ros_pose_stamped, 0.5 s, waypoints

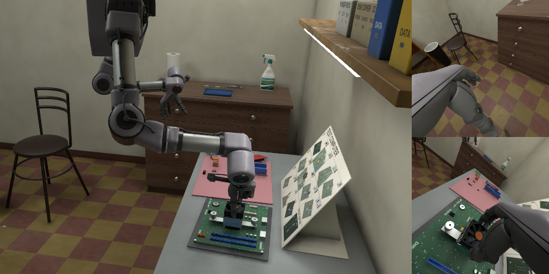R 372 -410 84, 1 1 -100, 31 95 1, 54, tips 15 12 124, 24 82 126, 5 82 125, -12 43 55, -28 40 51. L 219 359 139, 39 3 -92, 69 -67 27, 96, tips 15 12 123, 26 -105 124, 5 -106 125, -16 -106 122, -40 -102 103. Base. Camera 143 -1356 713, 12 92 -38, 99 -11 4
right_pose: {position: {x: 0.3722, y: -0.4099, z: 0.0843}, orientation: {x: 0.157, y: 0.988, z: 0.006, w: 0.003}}
right_gripper: {position: 0.0545}
right_thumb: {thumb_x: 0.0152, thumb_y: 0.0123, thumb_z: 0.1240}
right_index: {index_x: 0.0237, index_y: 0.0819, index_z: 0.1256}
right_middle: {middle_x: 0.0050, middle_y: 0.0816, middle_z: 0.1249}
right_ring: {ring_x: -0.0118, ring_y: 0.0432, ring_z: 0.0553}
right_little: {little_x: -0.0278, little_y: 0.0404, little_z: 0.0507}
left_pose: {position: {x: 0.2189, y: 0.3586, z: 0.1387}, orientation: {x: 0.895, y: 0.401, z: 0.185, w: 0.069}}
left_gripper: {position: 0.0960}
left_thumb: {thumb_x: 0.0150, thumb_y: 0.0120, thumb_z: 0.1231}
left_index: {index_x: 0.0259, index_y: -0.1054, index_z: 0.1244}
left_middle: {middle_x: 0.0050, middle_y: -0.1062, middle_z: 0.1253}
left_ring: {ring_x: -0.0161, ring_y: -0.1064, ring_z: 0.1217}
left_little: {little_x: -0.0397, little_y: -0.1020, little_z: 0.1032}
base: {forward: 0.0000, left: 0.0000, turn_left: 0.000}

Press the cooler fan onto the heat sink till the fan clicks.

right_pose: {position: {x: 0.3707, y: -0.4100, z: 0.0860}, orientation: {x: 0.162, y: 0.987, z: 0.000, w: 0.000}}
right_gripper: {position: 0.0402}
right_thumb: {thumb_x: 0.0166, thumb_y: 0.0343, thumb_z: 0.1213}
right_index: {index_x: 0.0227, index_y: 0.0718, index_z: 0.1247}
right_middle: {middle_x: 0.0050, middle_y: 0.0701, middle_z: 0.1233}
right_ring: {ring_x: -0.0117, ring_y: 0.0433, ring_z: 0.0552}
right_little: {little_x: -0.0276, little_y: 0.0405, little_z: 0.0508}
left_pose: {position: {x: 0.2189, y: 0.3590, z: 0.1390}, orientation: {x: 0.895, y: 0.401, z: 0.185, w: 0.068}}
